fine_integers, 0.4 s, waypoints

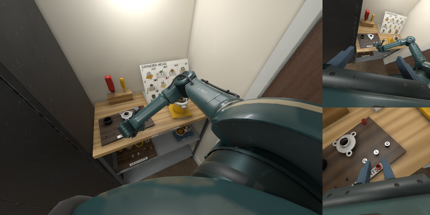R 511 -203 62, 56 -44 -71, -62 -79 0, 28. L 295 182 587, 54 -59 -60, -60 -77 21, 110. Base. Head -38 42. Camera 95 -52 573, 58 -46 -67, -62 -78 0
51131,-20292,6159,25402,-8789,10550,2833,29495,18221,58720,23636,-6851,10506,11000,0,0,0,-6690,7324

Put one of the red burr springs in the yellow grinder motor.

51124,-20360,3380,25406,-8797,10533,2833,29502,18225,58715,23636,-6848,10503,11000,-4,-2,0,-6686,7323
